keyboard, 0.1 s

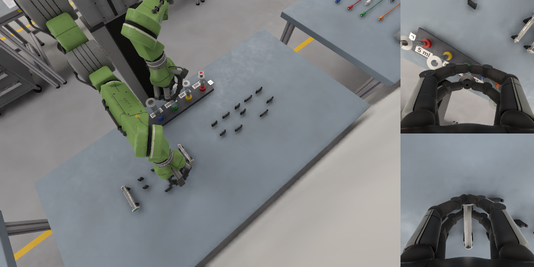R -119 640 101, 13 98 -17, -79 0 -62, 0, tips 19 -5 145, 18 5 146, -18 13 146, -18 -12 147. L -137 547 379, 11 99 -5, -38 -1 -93, 0, tips 18 9 130, 18 -4 130, -18 -14 131, -18 15 130. Base. Camera 675, -7 93 37, 100 7 0

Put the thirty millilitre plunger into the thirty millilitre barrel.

R> thumb 0 -1 0 L> thumb 0 4 1 index 0 -5 1 middle 0 -3 1 ring 0 2 1
